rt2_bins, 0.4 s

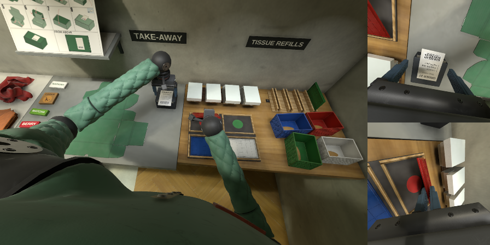R 633 57 94, 68 18 -71, 68 18 71, 8. L 682 306 143, 0 0 -100, -21 98 0, 100. Base. Camera 127 25 825, 51 16 -85, 30 -95 0

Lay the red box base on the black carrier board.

0 128 128 123 128 128 128 190 128 128 128 128 128 128 23 128 128 128
